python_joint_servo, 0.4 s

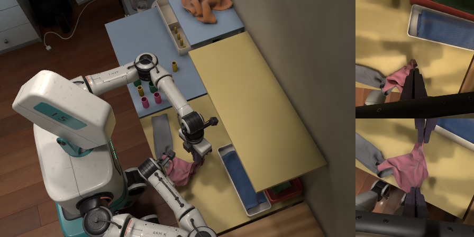R joints 91 36 -100 144 71 -84 91, 290 -102 80, 19 6 -98, 31 -95 0, 3. L joints 87 7 -85 88 -91 89 -79, 421 -59 114, -3 -10 -99, 35 -93 9, 2. Torso joints 303. Base. Camera 267 -600 1515, 9 46 -88, 93 -35 -9
right.servo_j([1.596, 0.631, -1.753, 2.508, 1.240, -1.457, 1.585])
right.gripper.move(0.003)
left.servo_j([1.514, 0.123, -1.491, 1.535, -1.588, 1.545, -1.372])
left.gripper.move(0.002)
torso.move(0.303)
base.move(0.000, 0.000, 0.000)

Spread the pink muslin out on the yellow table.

right.servo_j([1.660, 0.649, -1.684, 2.509, 1.357, -1.428, 1.331])
right.gripper.move(0.004)
left.servo_j([1.556, 0.266, -1.424, 1.697, -1.517, 1.588, -1.139])
left.gripper.move(0.005)
